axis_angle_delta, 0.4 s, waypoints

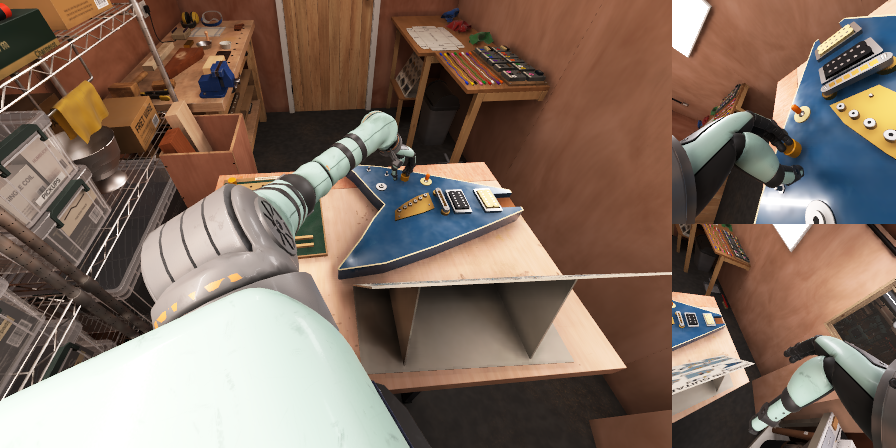R 336 35 574, 0 0 -100, 100 0 0, 81, tips 13 -10 103, 18 89 104, 3 90 105. L 521 548 72, 3 0 -100, -100 -9 -3, 28, tips 12 -19 104, 20 -60 105, 6 -60 104. Base. Head 60 49. Camera 27 66 606, 33 57 -75, 87 -50 0

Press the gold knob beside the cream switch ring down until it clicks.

right position: 0.4 0.4 -0.1; rotation: -0.54 0.84 0.00 0.2; thumb: 0.0 0.0 0.0
left position: -0.1 0.1 0.7; rotation: -0.17 0.98 -0.09 1.9; gripper: 3.5; thumb: 0.0 0.1 0.1; index: 0.0 -0.4 0.2; middle: 0.0 -0.5 0.3
base: 0.0 0.0 0.0
head: -0.1 -0.1
